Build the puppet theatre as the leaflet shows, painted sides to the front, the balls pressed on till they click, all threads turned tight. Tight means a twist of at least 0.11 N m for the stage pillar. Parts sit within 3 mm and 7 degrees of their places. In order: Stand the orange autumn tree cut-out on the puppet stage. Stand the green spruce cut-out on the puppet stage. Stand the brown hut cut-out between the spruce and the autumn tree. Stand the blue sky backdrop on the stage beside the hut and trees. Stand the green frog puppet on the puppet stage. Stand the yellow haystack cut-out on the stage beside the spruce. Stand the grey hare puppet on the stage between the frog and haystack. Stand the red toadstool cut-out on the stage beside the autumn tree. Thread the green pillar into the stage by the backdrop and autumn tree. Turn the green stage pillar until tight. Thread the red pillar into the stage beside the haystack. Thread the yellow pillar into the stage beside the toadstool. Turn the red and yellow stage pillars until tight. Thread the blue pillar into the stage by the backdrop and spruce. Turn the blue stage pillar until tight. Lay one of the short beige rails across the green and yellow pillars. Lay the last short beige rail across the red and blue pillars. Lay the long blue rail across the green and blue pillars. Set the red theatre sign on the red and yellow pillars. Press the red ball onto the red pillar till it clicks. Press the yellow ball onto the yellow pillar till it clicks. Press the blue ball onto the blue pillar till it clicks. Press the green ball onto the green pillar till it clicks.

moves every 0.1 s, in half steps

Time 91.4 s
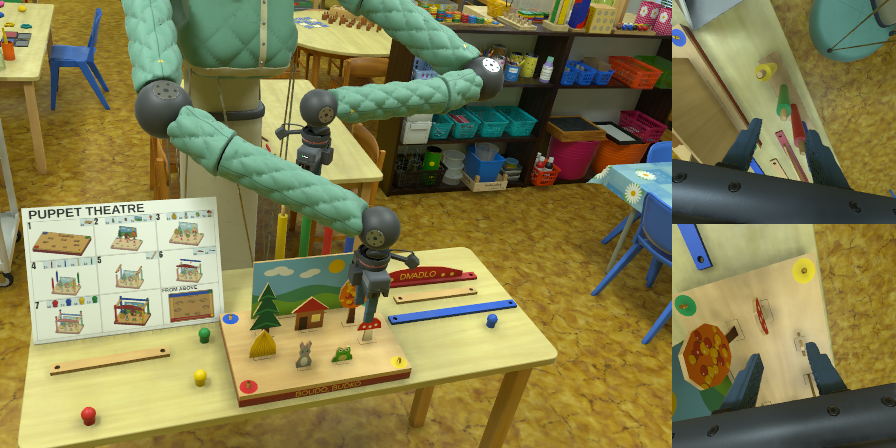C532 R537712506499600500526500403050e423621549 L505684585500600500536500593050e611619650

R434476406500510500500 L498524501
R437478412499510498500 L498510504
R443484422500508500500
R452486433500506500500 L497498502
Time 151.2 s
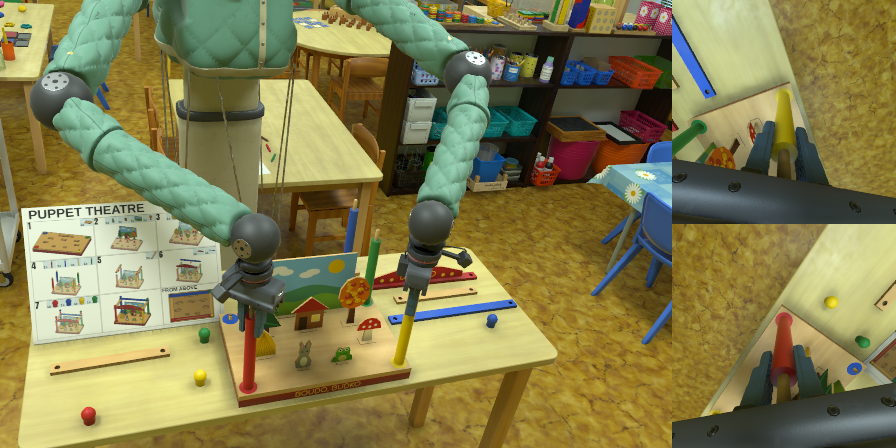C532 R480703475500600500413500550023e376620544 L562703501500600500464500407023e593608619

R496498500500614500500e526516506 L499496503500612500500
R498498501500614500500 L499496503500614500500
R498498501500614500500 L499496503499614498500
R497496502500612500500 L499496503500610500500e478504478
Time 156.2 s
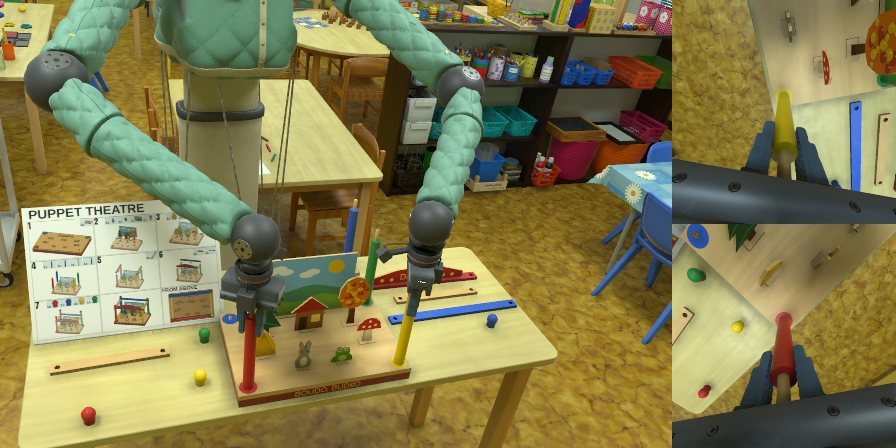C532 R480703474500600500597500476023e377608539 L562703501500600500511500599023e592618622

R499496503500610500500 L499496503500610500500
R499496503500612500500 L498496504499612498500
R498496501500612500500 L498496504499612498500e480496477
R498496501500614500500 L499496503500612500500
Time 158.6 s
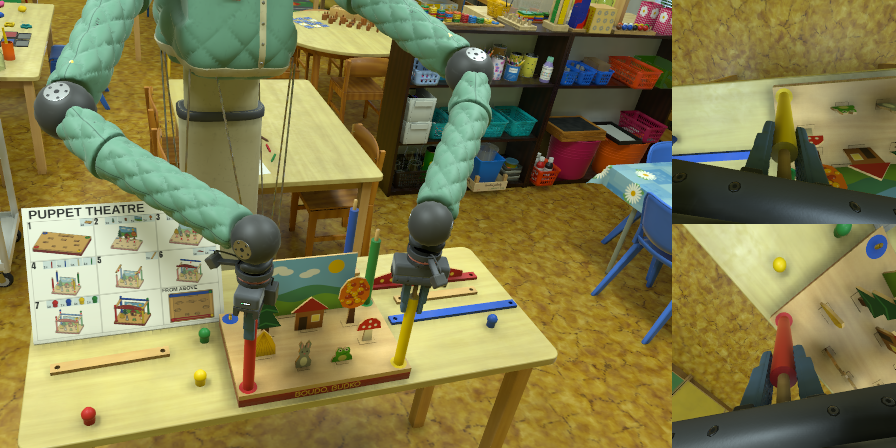C532 R480704475500600500515500599023e376625546 L562703501500600500400500500023e593605618

hold
hold
R497496502500500500511 L499496503500500500511
hold
hold
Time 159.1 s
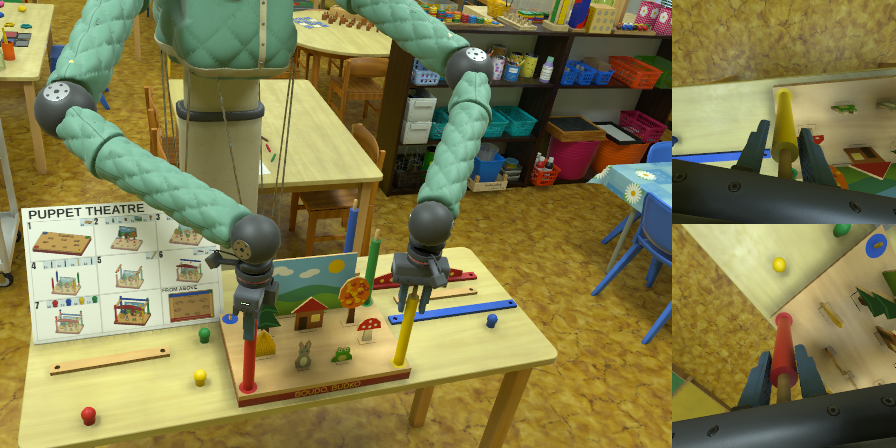C532 R480704475500600500516500599034e376625546 L563703501500600500400500501034e593605618

hold
R498496501500476500500 L498496501499476498500
R498496501500432500500 L498496501499434498500
R498496501500400500500 L498496501500400500500e476516482
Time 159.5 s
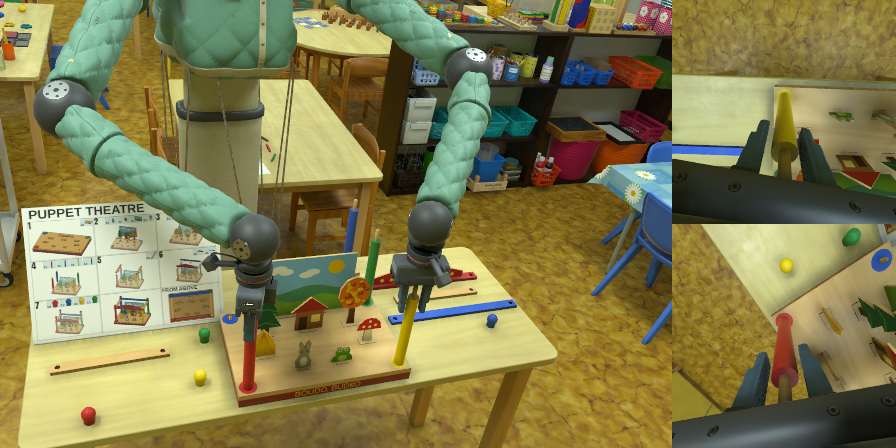C532 R480704474500600500494500600034e376624545 L562703501501600500402500480034e593606618

R499498503500390500500 L498498504500390500500
R499496503500386500500 L498496501500386500500
R498496501500386500500 L498498504500386500500e477522488
R498496501500388500500 L498494501498388501500
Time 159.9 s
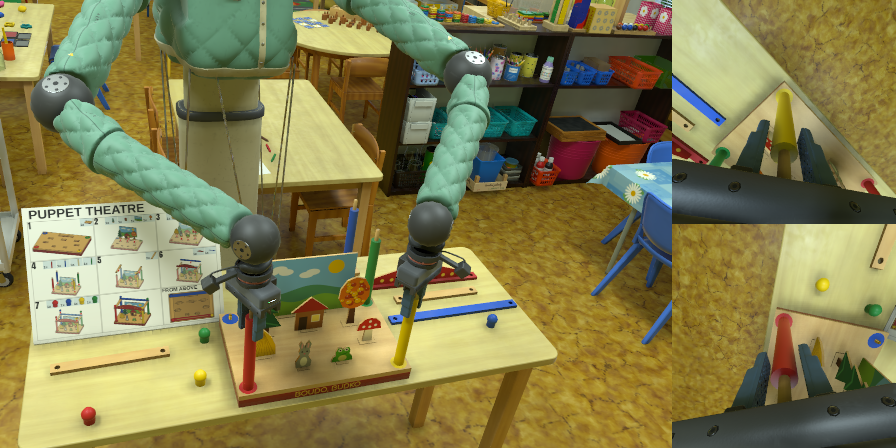C532 R480704474500600500425500567034e376620544 L562703501500600500445500416034e593607619

R499496503500386500500 L499496503500386500500e478516485
R499496503499388498500 L499498503500388500500
R499496503499386498500 L498496501500386500500
R499496503500386500500 L498496504500386500500e477520484
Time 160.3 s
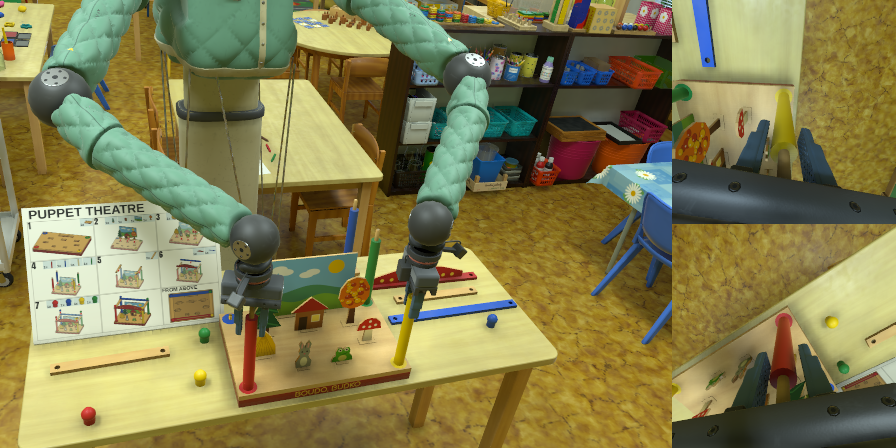C532 R480704474500600500400500503034e375617542 L562703500500600500512500401034e593609619

R499496503500386500500 L499496503500388500500
R499496503500386500500 L500496500500386500500
R497496502500386500500 L499498503500386500500e475520485
R499496503500388500500 L498496504500388500500
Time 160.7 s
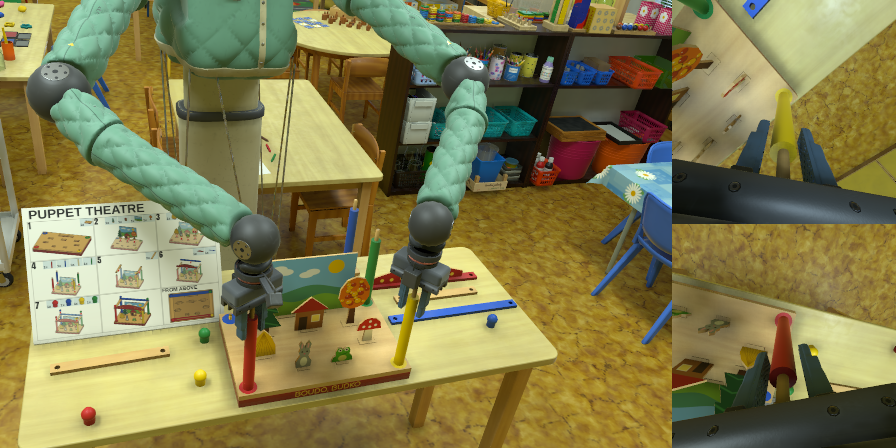C532 R480704475500600500436500423034e376614541 L562703501500600500585500448034e593611620

R498496501500386500500 L499496503500386500500
R499496503500388500500 L499498503500388500500e476522486
R499496503500388500500 L498496501500388500500
R499498503500386500500 L498494501500386500500e477516484
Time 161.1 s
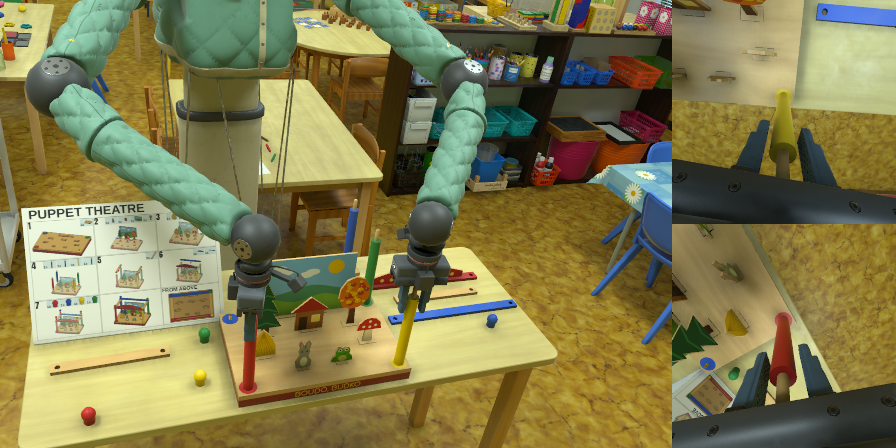C532 R480704475500600500511500401034e376611540 L562703501500600500597500525034e592613621

R499498503500384500500 L497498502500386500500
R498494501500388500500 L499498503499388498500
R498494501500386500500 L498498504500386500500e475520485
R499496503500386500500 L499494503500386500500
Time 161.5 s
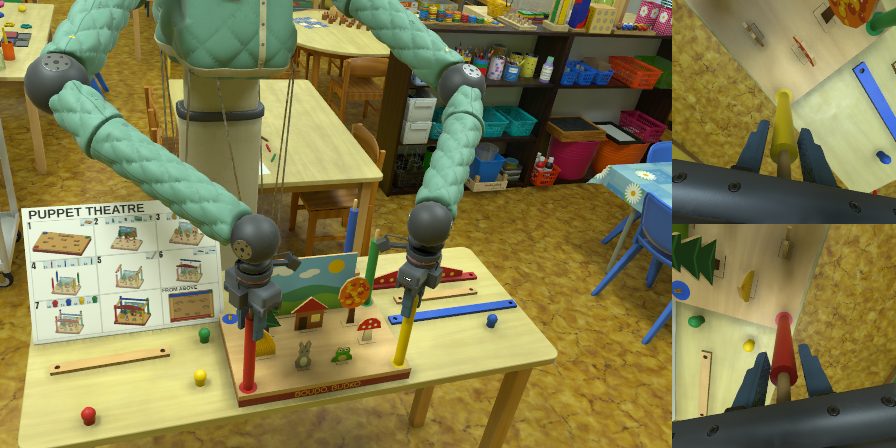C532 R480703474500600500580500440034e376609540 L562704501500600500548500588034e592616621

R499498503500388500500 L501494502500388500500
R499498503500412500500 L499498503500410500500e475518485
R498496501500454500500 L499498503500452500500
R499496503500486500500 L498494501
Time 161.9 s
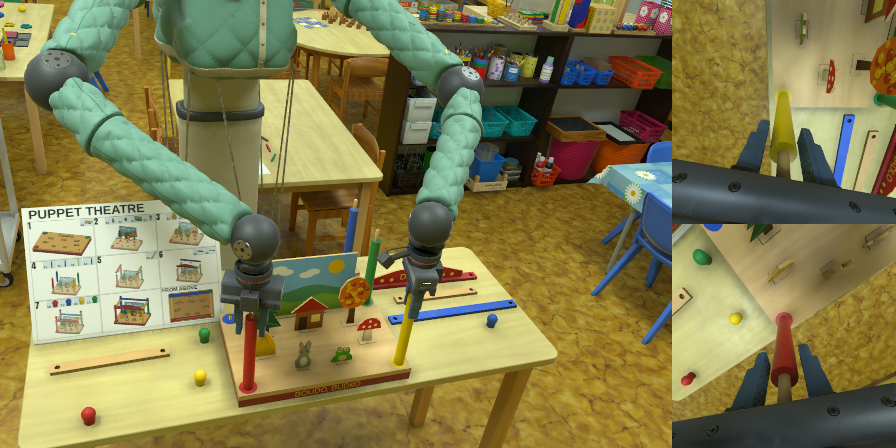C532 R480704474500600500600500495034e377607539 L562703501500600500490500600034e591618622

hold
R499496503500500500466 L499498503499502498466
L499496503
hold
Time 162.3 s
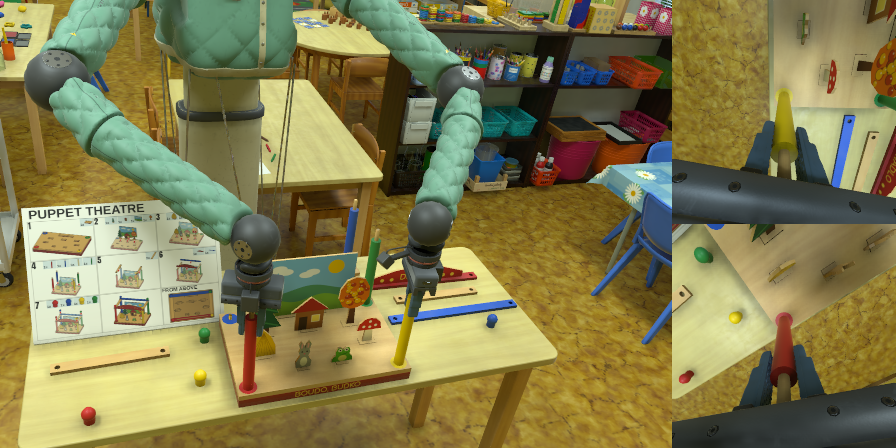C532 R480704475500600500600500496023e377607539 L562703501501600500490500600023e592618622

hold
R497496502500524500500 L499496503500524500500
R497496502500568500500 L499496503500566500500
R498496501500600500500 L498496504500600500500e481496479
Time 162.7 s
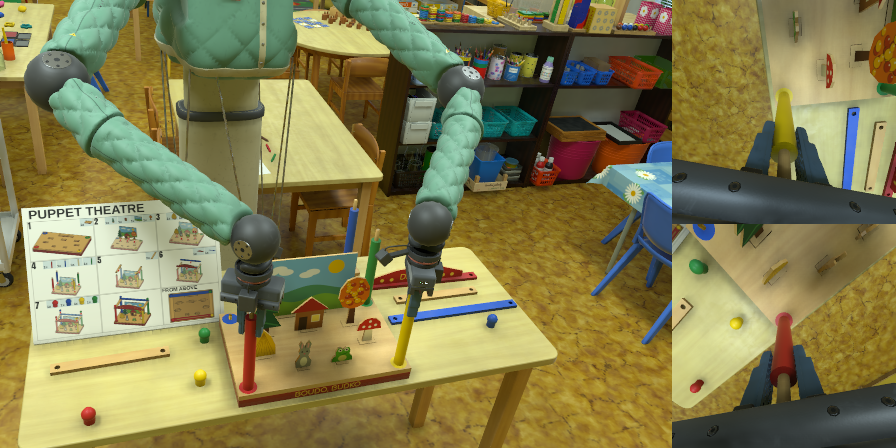C532 R480704475500600500597500475023e377608539 L562703501501600500511500599023e592617622

R498496501500610500500 L498496504500610500500
R499496503500612500500 L499496503500610500500e480492473
R498496501500614500500 L498496504500612500500
R498496501500612500500 L498496504500612500500
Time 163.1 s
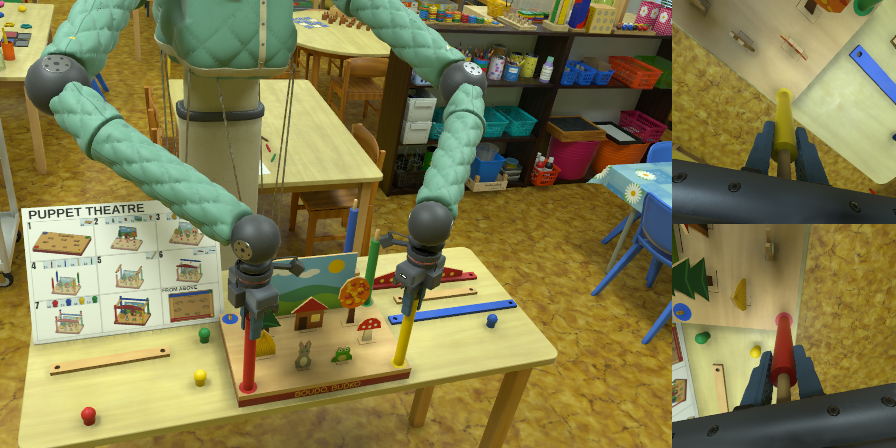C532 R480704475500600500550500413023e376610540 L562704500500600499578500562023e592614621

R498496501500612500500 L498496504502614499500e478494474
R498496501500614500500 L498496504502614499500
R498496501500614500500 L499496503502614499500
R498496501500614500500 L499496503502614499500e477498476
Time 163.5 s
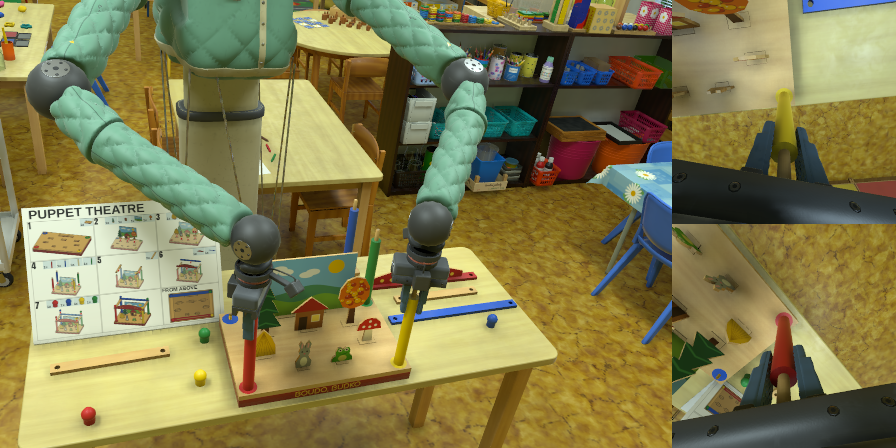C532 R480704475500600500473500404023e376613541 L562704500500600499599500487023e593612620

R498496501500614500500 L499496503502614499500
R498496501500614500500 L499496503502614499500
R498496501500612500500 L500496504501612497500e478498478
R498496501500612500500 L500496504499612498500
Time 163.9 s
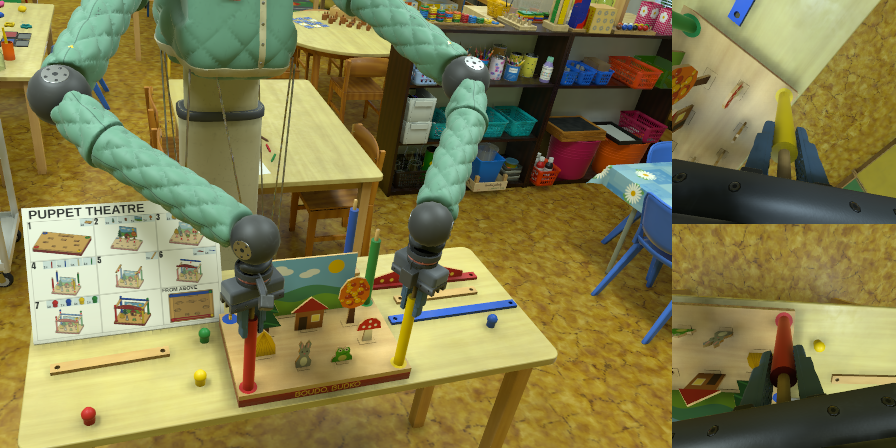C532 R480704475500600500412500453023e376616542 L562704500500600500559500420023e593610620

R498496501500616500500 L499496503501614497500e477496476
R498496501500614500500 L499496503501614497500
R497496499500614500500 L499496503499614498500
R497496499500614500500 L499496503499614498500e478500478
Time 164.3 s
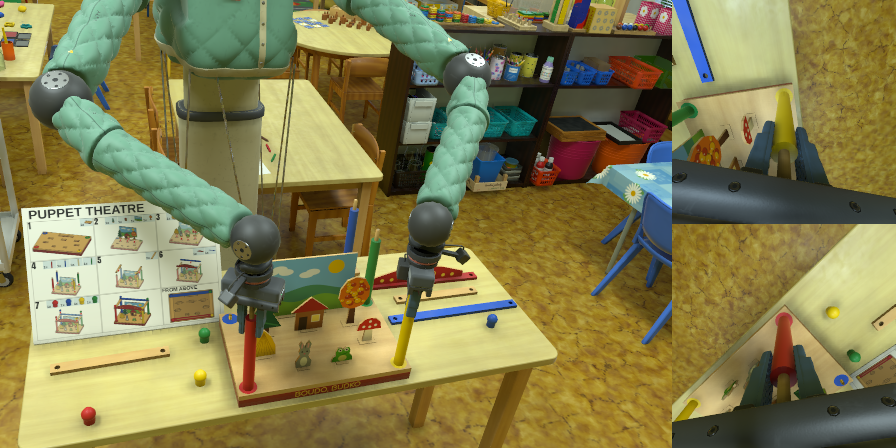C532 R480704475500600500405500532023e376619543 L562704501500600500483500402023e593609619

R498496501500614500500 L499496503499612498500
R497496499500614500500 L499496503499612498500
R498496501500614500500 L499496503499614498500e478502478
R498496501500616500500 L499496503500614500500
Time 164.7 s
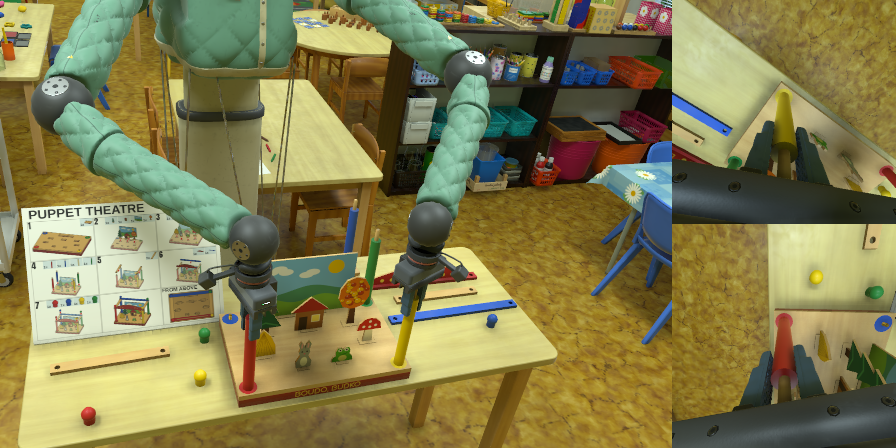C532 R480704474500600500456500590024e376623545 L562704501500600500418500443024e593606618

R501496502500616500500e531518505 L499496503500616500500
R501496502500592500500 L499496503500592500500
R501496502500548500500 L500496500500548500500
hold
